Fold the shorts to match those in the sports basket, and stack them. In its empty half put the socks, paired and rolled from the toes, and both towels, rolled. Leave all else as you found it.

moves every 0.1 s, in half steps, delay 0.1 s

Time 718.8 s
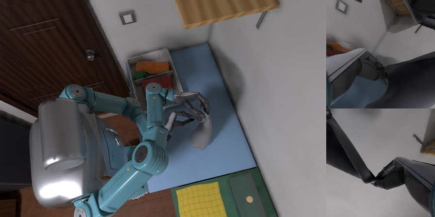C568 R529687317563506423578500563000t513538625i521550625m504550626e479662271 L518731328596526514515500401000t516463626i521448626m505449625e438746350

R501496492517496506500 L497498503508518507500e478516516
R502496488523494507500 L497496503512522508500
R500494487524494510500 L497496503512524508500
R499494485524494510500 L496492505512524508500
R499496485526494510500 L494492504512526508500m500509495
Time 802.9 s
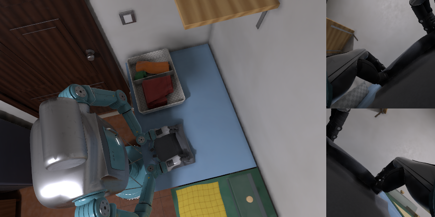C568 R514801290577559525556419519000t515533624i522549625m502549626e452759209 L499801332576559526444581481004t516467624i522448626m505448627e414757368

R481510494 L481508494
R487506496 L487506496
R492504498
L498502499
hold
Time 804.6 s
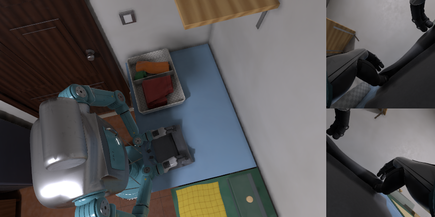C568 R509802288577559525556419519025t515527624i521567625m504567625e449759207 L494802330576559526444581482026t515474624i521432625m504433625e411758368

R489498496i500499500 L489498496
R489498496e503498497 L489498496
hold
hold
L500500500
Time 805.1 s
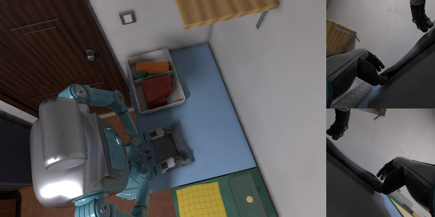C568 R506801287577559525556419519024t515527624i521566625m504567625e450759206 L492801329577559526444581482024t515473624i521433626m504433625e410758368

hold
hold
R498492499498500506500t500493500i500507500m500506500 L500492500498500506500t500506500i500495500m500495500
R498484499496500513500t500491500i500509500m500509500 L498484499496500513500t500509500i500492500m500491500e504490520
R498474499493500521500 L498474499493500521500m500492500
R500468500491500527500 L498470499490500526500
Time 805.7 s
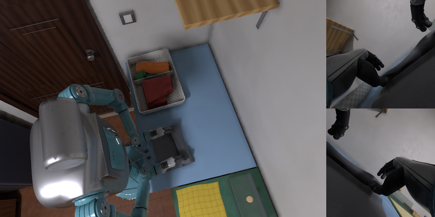C568 R506798287571566523563425521039t515520624i521574625m504574625e450758203 L491799329571566524437575479039t515480624i521426626m504426625e410756372

R500472500491500529500 L502472501489500528500
R501478503490500530500 L504478501490500530500
R506484502490500530500 L506484502490500530500
R508488502490500530500 L508488502490500530500
R510492503491500529500 L510492503490500530500e521484513
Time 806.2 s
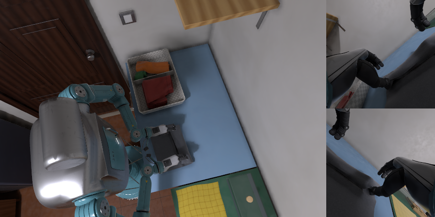C568 R506794287553583517579445526042t515518624i521575625m504576625e453755200 L491794329553583518421556473042t515481624i521425626m504425625e411754377

R511492504491500529500 L512494502490500530500e526484510
R513494504490500530500 L515494505491500529500e527484509
R517494505490500530500 L517494505490500530500
R519496506490500530500 L521494507490500530500
R523496507490500530500e543482522 L523494507490500530500
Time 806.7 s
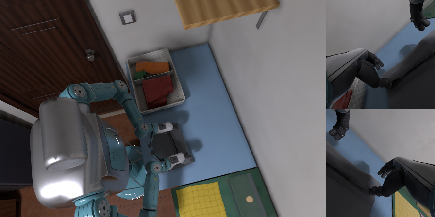C568 R509793288526596508591473531042t515518624i521575625m504576625e462752203 L494793330525596509409527469042t515481624i521425626m504425625e418749380

R525496508490500530500e545480525 L525496508490500530500
R527496509490500530500 L529498509490500530500
R529498509490500530500 L530498510490500530500
R530498510492500531500 L530498510491500529500
R527500509494500525500 L527498509493500523500
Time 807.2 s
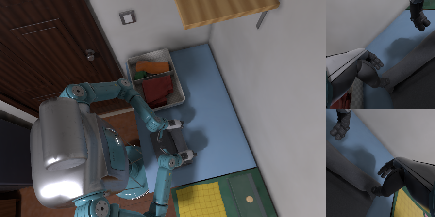C568 R515792290499600499595502532042t515518624i521575625m504576625e473748211 L501792332498600500405498468042t515481624i521425626m504425625e428744378

R520498509495500517500 L519500506493500517500
R509498505497500510500 L510500503495500509500
hold
hold
hold
R501510498 L500508500
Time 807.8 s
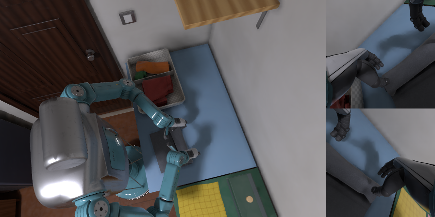C568 R517792291490599497594511532042t515518624i521575625m504576625e475746215 L503792333490599496406490468042t515481624i521425626m504425625e430742377

R501520498 L496518499
R499532497 L494528498
R498538499 L496536499502500501500e497506495
R498542499 L498542499
R500542500 L500540500
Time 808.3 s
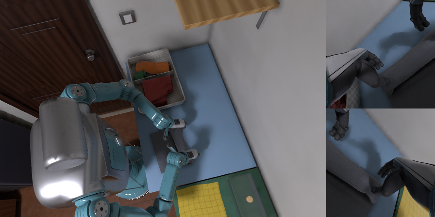C568 R517798291490599497594510532042t515518624i521575625m504576625e474748215 L502798333490599497406490468042t515481624i521425626m504425625e429743376

R500534500 L500534500
R500524500 L500526500
R500514500
hold
hold
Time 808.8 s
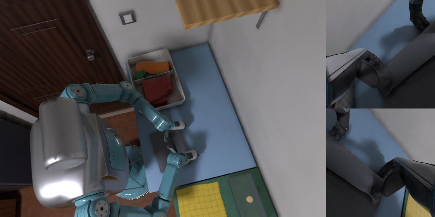C568 R517806291490599497594510532042t515518624i521575625m504576625e472749216 L502805333490599497406490468042t515482624i521425626m504425625e429745374

Rt501500501
hold
L499504502t501499500
Rt500501500
L499502502
hold
Rt500501500 L500502500
R500502500
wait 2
R500502500t500506500i500495500m500495500 Lt500495500i500507499m500505500
R498502499 L498502499
R496502499i500495500 L496502499i500506500
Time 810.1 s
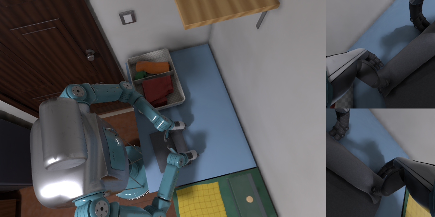C568 R517806291490599497594511532038t515520625i521573625m504574625e472750216 L502805333490599497406490468039t515481624i521428625m504427625e429745375

R496502499t500505500i500495500m500495500 L496504501t500495500i500504500m500505500
R498502499t500505499i500495500 L496504501i500504500m500505500
R498502499t500505499i500495500m500496500 L494502500t500495500i500506500m500505500
R496502499t500505500i500495500m500495500 L494502500t501494500m500505500
R496502499i500495500 L496504501t500495500i500505500m500505500
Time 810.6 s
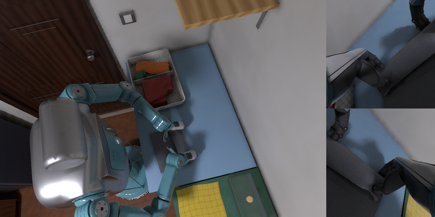C568 R516806290490599497594511532027t516525624i521566625m504568625e471750215 L501805332490599497406490468029t515477625i521434626m504433625e428746375

R497502497t499504500i500495500m500495500 L496504499t500494500i500507500m500505500
R497502497t499505500i500494500m500495500 L494504498t500494500m500505500
Rt499506500i500494500m500495500 Lt500493500i500507500m500505500
R496502499i500493500m500495500 L496504501t501493499i500508499m500506499
R496504499t500507499i500492499m500494499 L494504500t501497499i500509499m500506499
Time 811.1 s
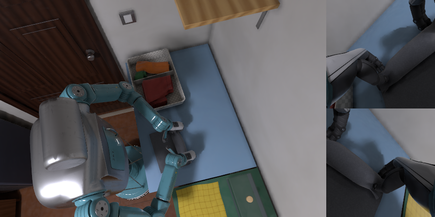C568 R515806290490599497594510532016t515529625i521560626m504561626e471750215 L500805332490599497406490468018t515473625i521440627m504439626e427746375

R495504496t500502499i500491499m500494499 L494504500i500509498m500506499
R495504496m500494499 L494504500i500504499m500506500
R495504496i499496499m500494500 L492504499m500506500
Rm500494499 Lm500506499
R497502497m500494499 Lm500507499
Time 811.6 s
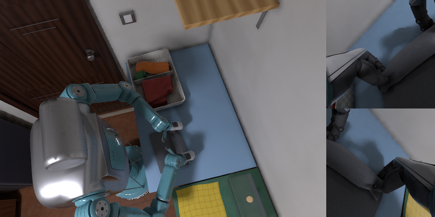C568 R514806290490599497594510532014t515527625i521555627m504556626e470750214 L499805332491600497406490468015t515474625i521444626m504445627e427746375

Rm501493499 Lm500508499
R499504497t500510498i500492498m501496499 Lt501487497i499509497m500505497
Rt501521494i499486495m501494496 Lt502476493i499516494m501508495
Rt502530489i498480491m501491494 Lt503468489i498520491m501510493
R498504499t502531489i498480491m501490494
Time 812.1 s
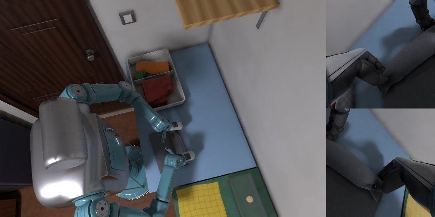C568 R514805290490599497594510532010t516528625i521553626m504553626e470750214 L499805332490600497406490468009t515473625i522449625m504449626e427746375

hold
Ri496483492
Li497517492
Rt503530489i498481492m499489495 Lm501510495
Lt503471489
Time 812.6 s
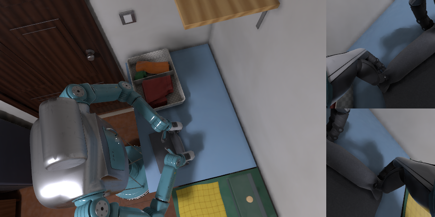C568 R513805290490599497594510532008t515530625i519552626m506553626e470750214 L499805332490599497406490468007t515471624i522449625m503449625e427746375

R506502500499502497500t503530489i500481491 L503506503500500500500i499518492
R512500502t502531488i497481491m501488494 L511504506501500498500
R522498505499500497500t502532488m501488495 L520502511t503470490
R529496507501500496500 L528502511501500496500t503470489i498518492m503509496
R532496510502500494500 L532502512501500496500t503469489
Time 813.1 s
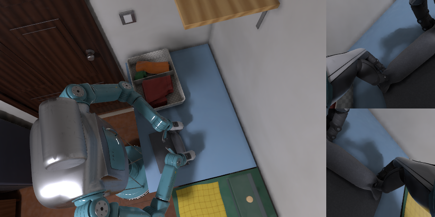C568 R516805290492600497595509531007t516529625i522550626m503552626e471750216 L502804333491600497406491468005t516471625i522450625m502451625e428746375

R534496511i497481491 L532502512501500496500m502510496
R536498512501500496500 L534502513502500494500i498519491m500510495
R538498512502500494500 L537500514t502469489
R540498513 L541500515501500496500m500510494
R540498513501500496500i498480491 L543502516502500494500
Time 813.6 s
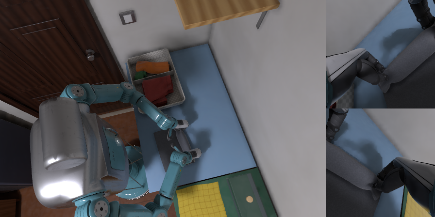C568 R525804293495600498595505531006t516530625i521551626m502551626e474749220 L509804335494600498405494468005t516471625i521451625m506451626e431744373

R542498513501500496500 L543502516502500494500
R542500513502500494500t502532488 L543500516502500494500m497510495
R540500513m503489494 L542500513
R538500512501500496500 L540502513501500496500e521484486
R536498512502500494500 L537500514502500494500
